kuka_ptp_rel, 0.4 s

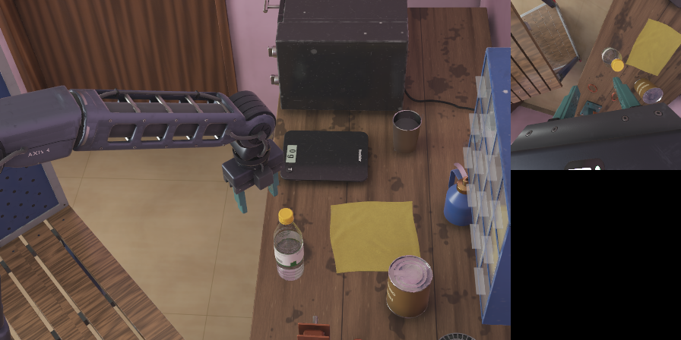R joints -86 11 -4 110 1 59 88, 217 514 313, 0 0 -100, 11 99 0, 62. Camera 1025 -17 1513, -55 36 -76, 63 77 -8

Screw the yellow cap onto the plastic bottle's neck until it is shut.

END
